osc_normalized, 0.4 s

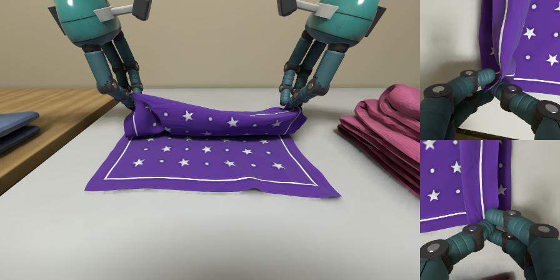R 476 -139 84, 16 19 -97, 99 -1 16, 0, tips 0 -3 143, 12 3 146, -12 2 147. L 492 141 83, 19 -14 -97, -98 -3 -19, 0, tips 0 8 144, 12 -3 147, -12 -2 146. Base. Head 0 31. Camera 191 0 178, 85 0 -52, 0 -100 0

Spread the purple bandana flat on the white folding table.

[-0.139, -0.004, -0.109, -0.013, -0.095, -0.011, 1.00, 0.000, 0.000, 0.000, 0.000, 0.000, 0.000, 0.000, 0.000, 0.000, -0.126, 0.001, -0.107, 0.027, -0.101, 0.008, 1.00, 0.000, 0.000, 0.000, 0.000, 0.000, 0.000, 0.000, 0.000, 0.000, 0.000, 0.000, 0.000, 0.000, 0.000]
